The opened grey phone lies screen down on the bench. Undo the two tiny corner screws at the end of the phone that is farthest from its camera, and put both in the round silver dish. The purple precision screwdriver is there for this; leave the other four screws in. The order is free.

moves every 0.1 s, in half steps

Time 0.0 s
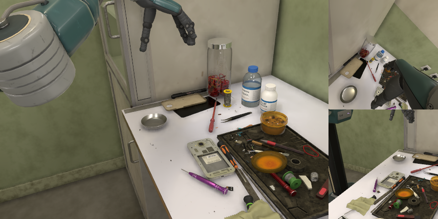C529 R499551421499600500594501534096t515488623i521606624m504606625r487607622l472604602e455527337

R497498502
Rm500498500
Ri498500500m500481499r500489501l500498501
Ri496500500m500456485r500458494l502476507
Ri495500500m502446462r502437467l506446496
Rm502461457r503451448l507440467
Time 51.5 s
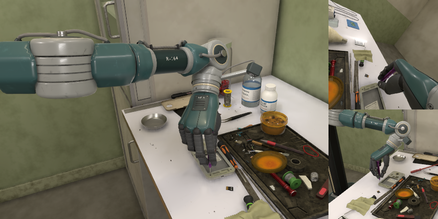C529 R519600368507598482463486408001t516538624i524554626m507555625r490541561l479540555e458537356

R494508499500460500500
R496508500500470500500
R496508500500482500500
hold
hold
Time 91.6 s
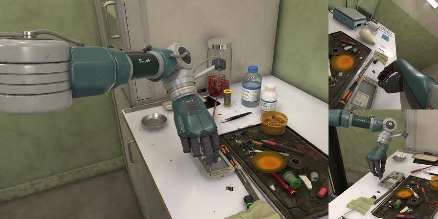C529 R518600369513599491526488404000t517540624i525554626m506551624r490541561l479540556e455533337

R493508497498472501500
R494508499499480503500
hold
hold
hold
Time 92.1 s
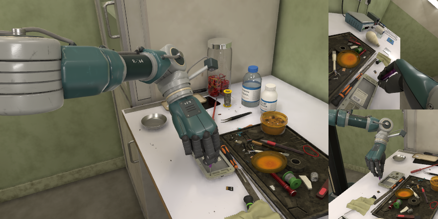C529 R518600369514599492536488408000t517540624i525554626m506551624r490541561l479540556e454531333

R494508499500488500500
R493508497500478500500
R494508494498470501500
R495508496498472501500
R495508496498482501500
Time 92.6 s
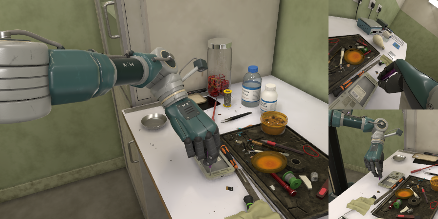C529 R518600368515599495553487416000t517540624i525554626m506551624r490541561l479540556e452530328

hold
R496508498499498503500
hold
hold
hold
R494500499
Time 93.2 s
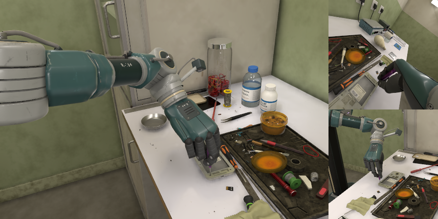C529 R518600368515599495554488417000t517540624i525554626m506551624r490541561l479540556e451530327

R496492498
R497488499500500500500
R498484501
hold
R497494502
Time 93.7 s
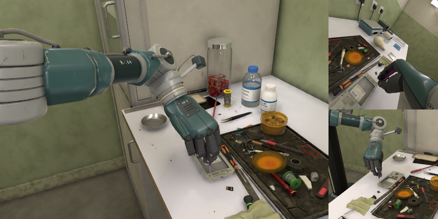C529 R517598368515599495554488417000t517540624i525554626m506551624r490541561l479540556e451529326

hold
hold
R497498499500518500500
R498498497500538500500e515506535
R500498500500562500500
R502498503500576500500
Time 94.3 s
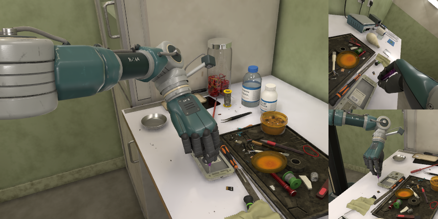C529 R518597367513599492534488407000t517540624i525554626m506551624r490541561l479540556e454530332

R501500506500570500500e523518578
R500498504500554500500
R498496501500530500500
hold
hold
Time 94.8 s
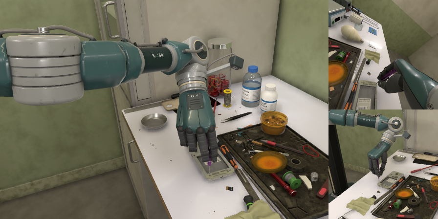C529 R518598368509599487495488401000t517540624i525554626m506551624r490541561l479540556e457533344

hold
hold
R499502503
R499506503
R499508503
R497506502
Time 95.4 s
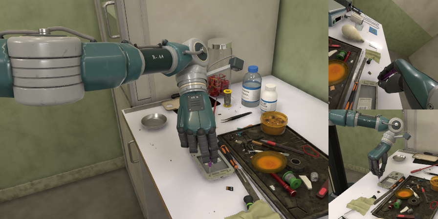C529 R518599368509599487495488401000t517540624i525554626m506551624r490541561l479540556e457533345

R497504502
R497504499
hold
hold
hold
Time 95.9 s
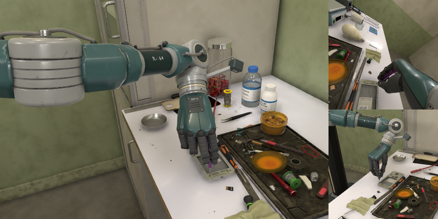C529 R518600368509599488495488401000t517540624i525554626m506551624r490541561l479540556e457534345

R497496499
R496492498500502500500
R497492499500512500500
R497494502500524500500
R500496504500540500500
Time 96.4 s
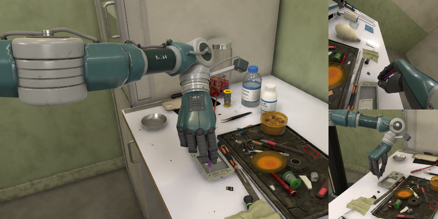C529 R518599368507599487484488402000t517540624i525554626m506551624r490541561l479540556e457534347

R502498503500550500500
R500498504500548500500t500504499i498497499
R497498502500536500500
R496498500499518498500
R497498499499506498500
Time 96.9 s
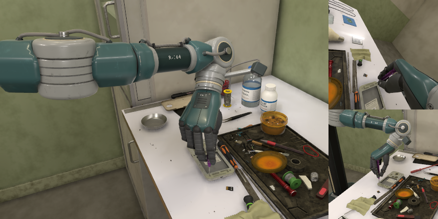C529 R519599368503599485456488411000t517541624i525555627m506551624r490541561l479540556e458538359

hold
hold
hold
R496498500500488500500
R496498500500476500500
R494498499500470500500e501486468
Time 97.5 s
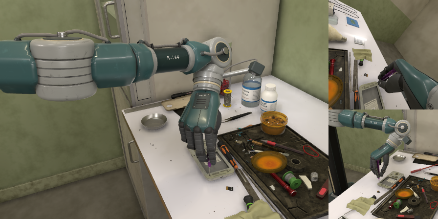C529 R519599368504599485462488408000t517541624i525555627m506551624r490541561l479540556e458537356

R496498500500472500500
R494498501500482500500
R496498500
hold
R498498501
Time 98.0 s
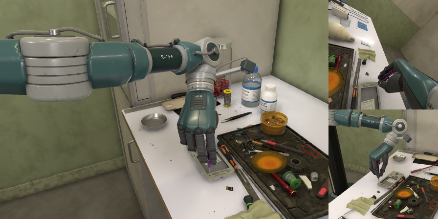C529 R519599368506599486475488404000t517541624i525555627m506551624r490541561l479540556e458535351

hold
R496498500500494500500
R496498500500482500500
R496498500500474500500
R494500499500470500500
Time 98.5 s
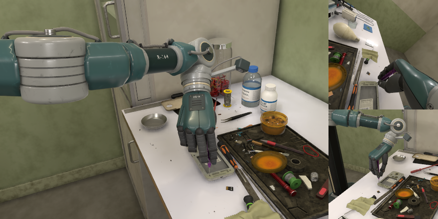C529 R518599368507599487487488402000t517541624i525555627m506551624r490541561l479540556e457534348

R494500499499476498500
hold
hold
hold
R499498503504500502500t499503499
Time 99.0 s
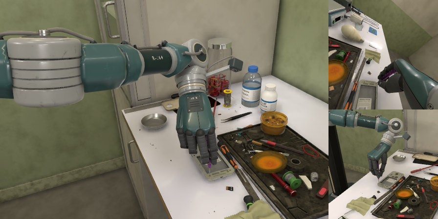C529 R518599368509599487495488401000t517541624i525555627m506551624r490541561l479540556e457534344

R501498502506500501500
R501500502t499502499
R498502501
R498502501
R498502501
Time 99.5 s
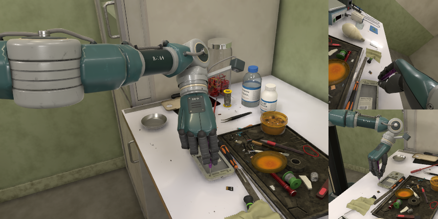C529 R519599368508599490495490401000t516541624i524555627m506551624r490541561l479540556e457534344

hold
R496502500
hold
Rr500500501
R498502501501500502500
hold
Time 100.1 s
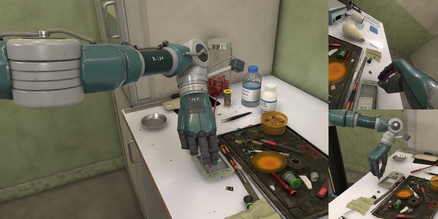C529 R519600368508599490495490401000t516541624i524555627m506551624r490541562l479540556e457534344

hold
hold
R496506500
R494510499
R494512499
R494514499500498500500
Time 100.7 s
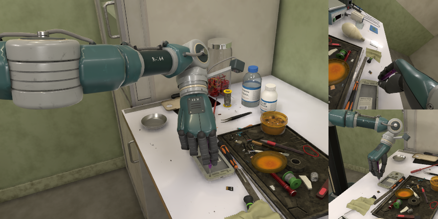C529 R518600368509599490495490401000t516541624i524555627m506551624r490541562l479540556e457534344

R494516499500488500500
R494516499498476501500
R493516497499462503500e493494467
R493516497499452503500e487486454
R492516495501444502500
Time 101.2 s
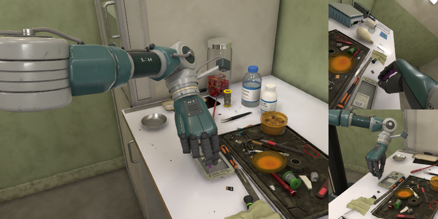C529 R518600368511599492523490403000t516540624i524555627m506550624r490541562l479540556e455532338

R491516496501442502500
R492516495501442502500i499495498m500503501
R492516495498444501500
R492516495498454501500
R492516495499466503500
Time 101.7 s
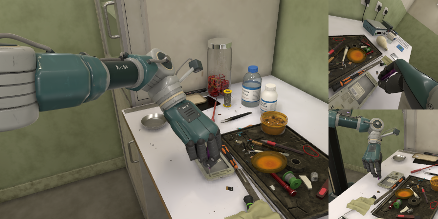C529 R517600367514599498562489423000t517540624i525555626m506551624r490541562l479540556e450530324

R493516497499480503500
hold
hold
hold
hold
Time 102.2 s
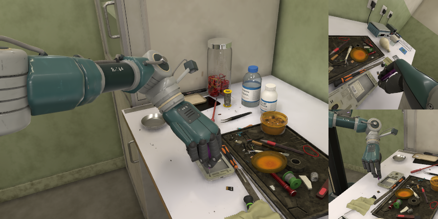C529 R517600367514599498567489426000t517540624i525555626m506552624r490541562l479540556e449530321

R494516501499492503500
R494514501499482503500e491496486
R493514500499472503500e486498474
R493514497499464503500
R493516497499458503500
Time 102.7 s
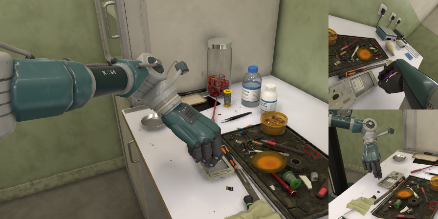C529 R517600367514599501581490442000t516540624i525555626m506552624r490541562l479540556e446529317

R493516497500458500500
R493514497500466500500
R493514497499474503500
R496514498499486503500
Re497498499
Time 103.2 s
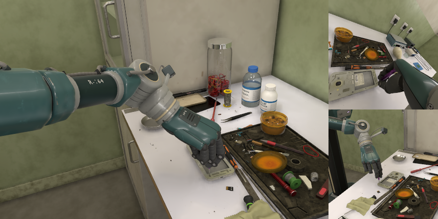C529 R517600367513599504592489461000t516540624i525555626m506552624r490541562l479540556e442529310

hold
hold
hold
R494514499499488503500
R496514498498476501500
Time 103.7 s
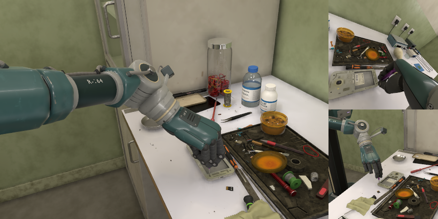C529 R517600367513599505593490466000t516540624i525555626m506552624r490541562l479540556e441528309

R495514496498462501500
R495514496498454501500
R497514495499448503500
R498514497499448503500
R496514498498456501500e482494483
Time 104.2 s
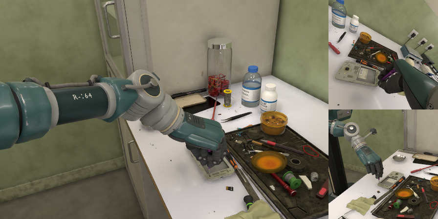C529 R517600367510599509599490505000t517540624i525554626m506551624r490541562l479540556e435529303

R495514496500468500500
R496514498500482500500
hold
R494514499499498503500
hold
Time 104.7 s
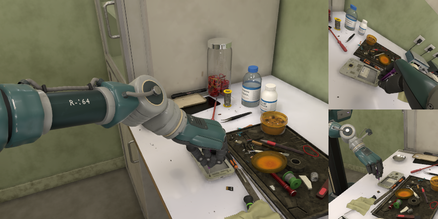C529 R517600367509599511598489516000t517540624i525555626m506551624r490541562l479540556e434527301

hold
hold
R496514498498488501500
R495514496497476502500
R497514495498462504500
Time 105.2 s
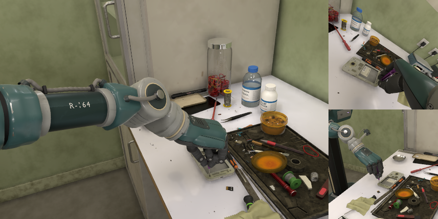C529 R517600366508599511596489527000t517540624i525555626m506551624r490541562l479540556e433527300

R497514495499454503500
R499514494498450501500
R497514495498450501500
R498514497498452501500
R496514498498460501500
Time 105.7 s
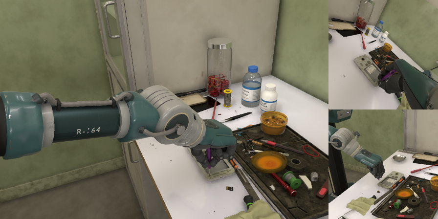C529 R517600366503599513577489563000t517540624i525555626m506551624r490541562l479540556e434528301

R496514498498468501500
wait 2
R493512500498498501500
hold
R494514499
hold
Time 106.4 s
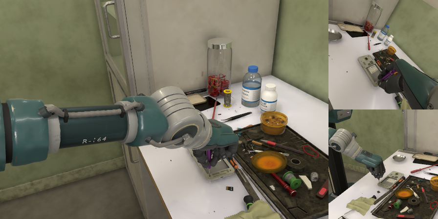C529 R518600366502599514570489571000t517540624i525555626m506551624r490541562l479540556e434531301

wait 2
R494514499498498501500t499507498i498493498m500499500r500500499
R494512499498490501500t499509498r500500497l500500498
R494514499498480501500t499509497m500499500
R496514498498466501500r500501497l500501498
R496512498498456501500r500501497l500501498
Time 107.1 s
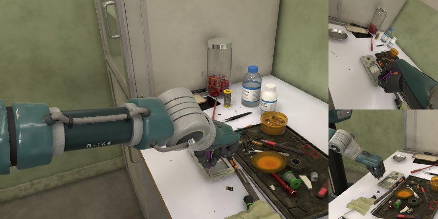C529 R517600366500599514561489579000t517541624i525554626m506550624r490542559l478541554e435533302

R497512499498460501500i498493497l500501498
R496512500498470501500
R496512500498482501500r500501498l500500499
hold
hold
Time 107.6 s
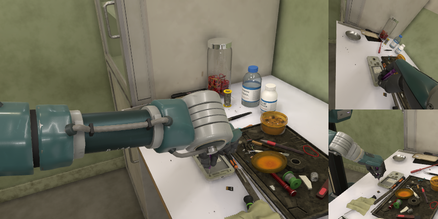C529 R518600366497599513542489590000t517541624i524554626m506550623r490543556l478541551e439536306

hold
R496508500t498506498i498495498m500501500l501500500
R497506499t498505499i499495499r500500501
R497504499t498504499i499496499m500502501r500499502l501500501
R497502499t498503499r500499503l501499502
Rl501499502
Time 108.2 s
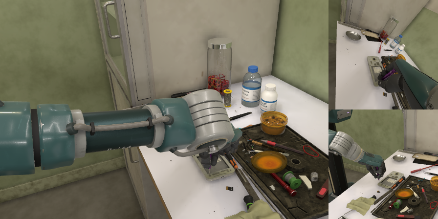C529 R518600365496599513542490590000t517541625i525554626m506550624r490542559l479541553e439536306

Rr500499502l500499502
Rt498503499r500499502
Rl500500502
Rr500500502
R496500500t499502499
R496496500m501502501
R496490500i499496499l501499501
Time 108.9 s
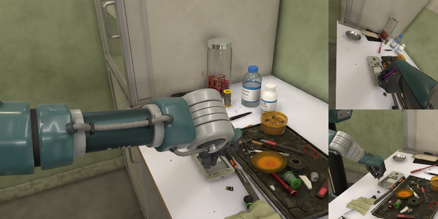C529 R518600365496599513542490590000t516541624i525554626m506551624r490541562l478540556e439535306

R497486502r500500501
R497484502
Rm500501500
Rt500501499
R498498501
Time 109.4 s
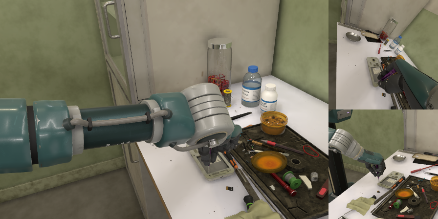C529 R517598365496599513542490590000t516540624i525554627m506551624r490541563l479539557e438535306

hold
hold
R496498500500522500500
R496498500500544500500
R494498499500554500500
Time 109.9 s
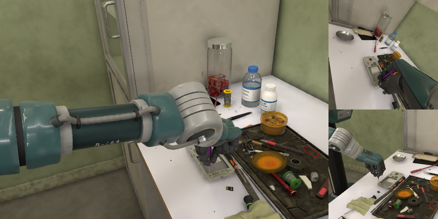C529 R517598365499599513558490581000t516540624i525554627m506551624r490541563l479539557e436533303

R494498501500554500500
R495500503500552500500
R495498503500552500500
R495498503500552500500l500500501e499454503
R495498503500552500500
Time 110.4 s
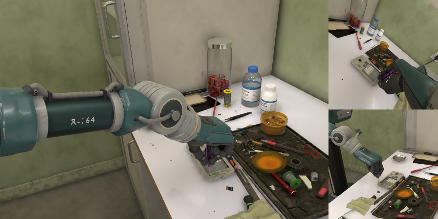C529 R517598365504599512587491548000t516540624i525554627m506551624r490541563l479539557e432527299

R495496503500550500500
R495502503500550500500
R498498504500552500500e513498513
R497498507500568500500
R497498507499584498500
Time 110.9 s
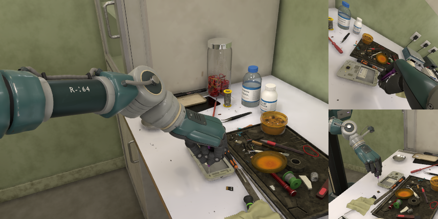C529 R516598366509599509600491500000t516540624i525554627m506551624r490541563l479539557e435524302

R498498508501598497500e553500561
R500498507502608499500
R500498507500614500500e568500601
R500502507501616502500
R501500509500618500500e559512621
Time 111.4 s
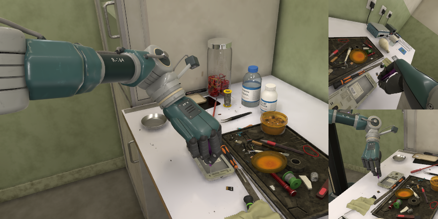C529 R518598367514599498559490419000t516540624i525554627m506551624r490541563l479539557e449524322

R501500509499618503500e550518625
R502498511499614503500e540526624
R503500508501608502500
R501500506501598502500
R500502504501580502500
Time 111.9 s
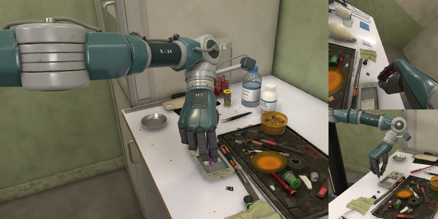C529 R519598368505599488471490405000t516540624i525554627m506551624r490541563l479539557e458531350

R499500503500558500500
R497500499500532500500
hold
hold
hold
R497500499
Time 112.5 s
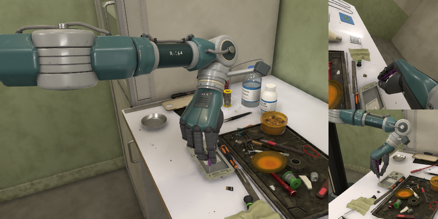C529 R519598368502599487452490413000t516540624i525554627m506551624r490541563l479539557e458535360

R497504499t501503500l500500499
R494506499i498495498m500500501
R496504500r500500499
R496502500t501503499
R497502499m500500499
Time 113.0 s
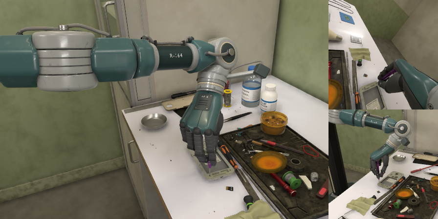C529 R519599368503599487452490413000t516541624i525554626m506551624r490541562l478539556e458536360

hold
hold
R497500502
hold
hold
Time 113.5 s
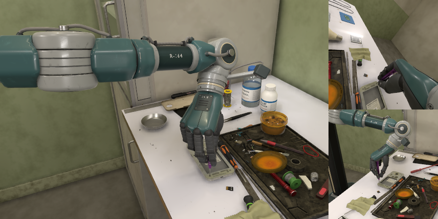C529 R519600368503599487452490413000t516541624i525554626m506551624r490541562l478539556e458536360

hold
R494504501500480500500
R493506500500462500500
R492506498500450500500e498480444
R493506497500454500500
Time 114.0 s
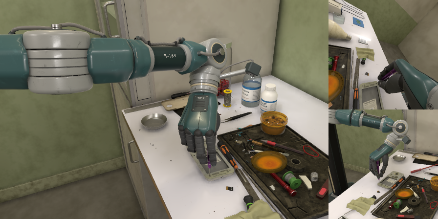C529 R519600368505599488472490405000t516540624i525554626m506550623r490541562l478539556e458533352

R494506499500468500500
hold
hold
hold
hold
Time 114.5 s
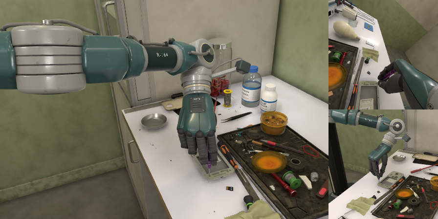C529 R518600368507599489485490402000t517540624i525554626m506550623r490541562l478539556e458531348

hold
hold
R497506499500498500500m500502501l500501499
R497510499500486500500
R494512499500472500500
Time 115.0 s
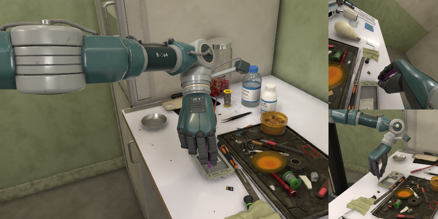C529 R518600368507599489488490401000t517540624i525554626m506550623r490541562l478540556e457531347

R493512497500464500500
R493512497500464500500
R496512498500476500500t498503499l501500500
hold
Re500498504
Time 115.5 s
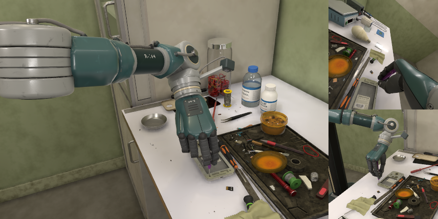C529 R518600368510599491511490401000t517540624i524554626m506550623r490541562l479540556e456529340

hold
hold
hold
hold
hold
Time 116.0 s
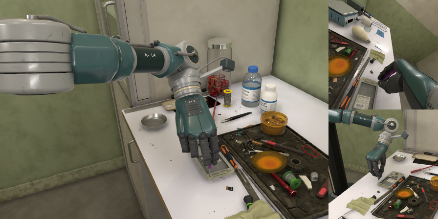C529 R518600368510599491511490401000t516540624i524554626m506550623r490541562l479540556e456528341

hold
hold
R494514499499496503500t499504499
R494516499499490503500r500500499
R496518498500486500500l500500499
